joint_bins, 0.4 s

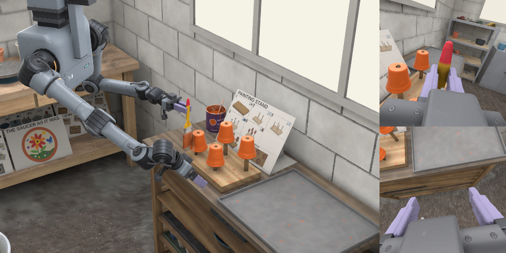R joints 57 1 48 46 -43 -88 -44, 734 -298 1177, 38 52 -76, 80 -59 0, 94. L joints -23 16 8 117 -21 0 19, 493 251 1158, 94 -35 -4, -35 -94 1, 20. Torso joints 725. Base. Camera 1303 -1848 2300, -31 82 -48, 94 35 -1

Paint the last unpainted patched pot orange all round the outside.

128 128 128 128 128 128 128 255 125 124 123 138 131 119 125 0 128 128 128 128
